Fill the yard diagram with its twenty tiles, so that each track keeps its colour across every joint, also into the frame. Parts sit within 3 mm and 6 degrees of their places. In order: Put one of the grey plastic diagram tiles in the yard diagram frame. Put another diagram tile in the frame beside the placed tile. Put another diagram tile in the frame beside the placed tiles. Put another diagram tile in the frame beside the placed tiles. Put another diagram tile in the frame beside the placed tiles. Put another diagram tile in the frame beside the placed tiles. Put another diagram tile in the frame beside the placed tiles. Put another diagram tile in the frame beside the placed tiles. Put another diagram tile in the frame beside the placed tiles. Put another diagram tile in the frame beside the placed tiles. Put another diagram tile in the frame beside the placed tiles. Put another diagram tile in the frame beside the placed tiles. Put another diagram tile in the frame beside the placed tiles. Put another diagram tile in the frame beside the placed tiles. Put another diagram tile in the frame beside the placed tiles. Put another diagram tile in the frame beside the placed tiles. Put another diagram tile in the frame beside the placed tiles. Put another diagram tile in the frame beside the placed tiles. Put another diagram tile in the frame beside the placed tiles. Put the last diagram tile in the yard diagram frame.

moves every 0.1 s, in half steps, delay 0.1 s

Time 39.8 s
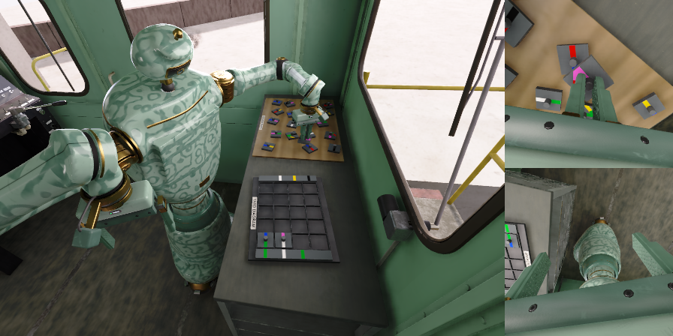C544 R438605309500600500404500471110e372577295 L546648441500600500402500479011e527601513

L463500396500536500500
L465498395498536501500
L465498395498536501500
L464500398498536501500
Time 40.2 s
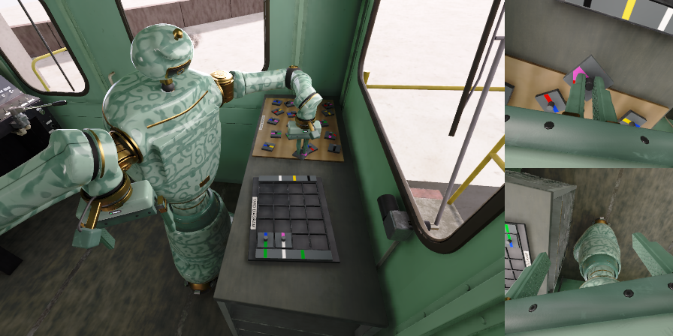C544 R438605309500600500404500471110e372577295 L538648419499600501400499506011e538603492

L464498398497538499500
L465498395497538499500
L465498395500536500500
L466500397500536500500e492514392
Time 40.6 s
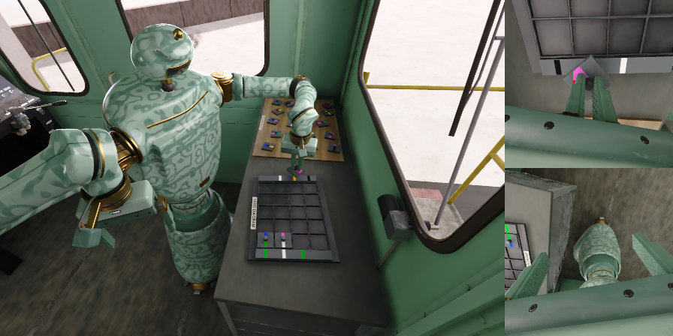C544 R438605309500600500404500471110e372577295 L531648396499600501406499533011e542604469

L466500397497536499500
L466500397497536499500
L467498394497536499500
L467500394497536499500
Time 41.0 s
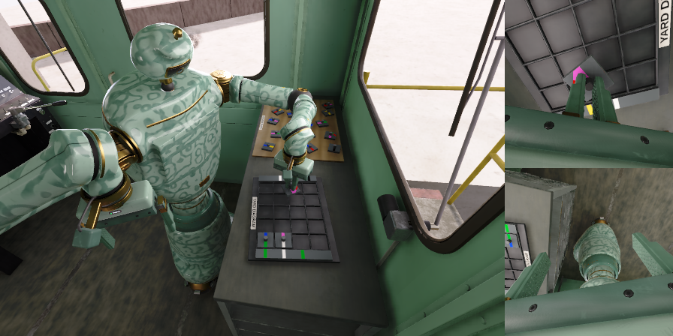C544 R438605309500600500404500471110e372577295 L523648374500600501418499557011e538606446

L466502399497536499500e452518401
L471512408498536501500
L477522423497534499500
L485526452497526499500
